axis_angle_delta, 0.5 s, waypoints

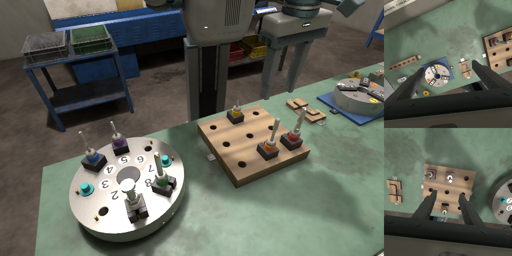R 642 -16 198, 0 -1 -100, 22 -98 1, 60. L 638 349 314, 0 0 -100, 0 -100 0, 128. Camera 1037 -289 481, -73 12 -67, 19 98 -3

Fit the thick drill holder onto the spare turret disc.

right position: 1.1 8.7 -5.8; rotation: 0.68 -0.73 0.01 0.4
left position: 0.0 0.0 0.0
